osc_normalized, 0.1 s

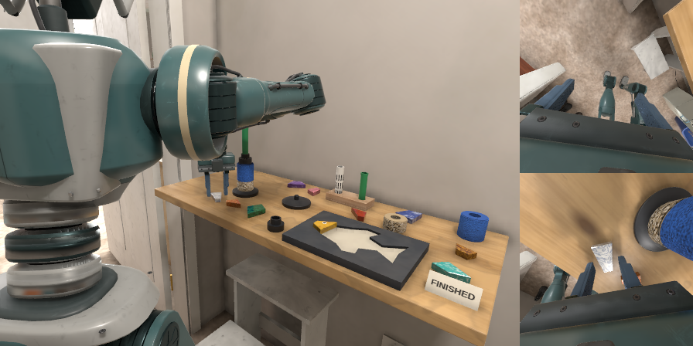R 440 -145 30, 0 0 -100, 33 -94 1, 42. L 340 220 172, 0 0 -100, 4 -100 0, 110. Base. Camera -443 -354 357, 96 8 -28, 9 -100 1

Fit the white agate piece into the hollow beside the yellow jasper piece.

[0.000, 0.000, -0.014, 0.000, 0.000, 0.007, 0.23, 0.000, 0.000, 0.000, 0.000, 0.000, 0.000, -1.00, 0.000, 0.000, 0.000]
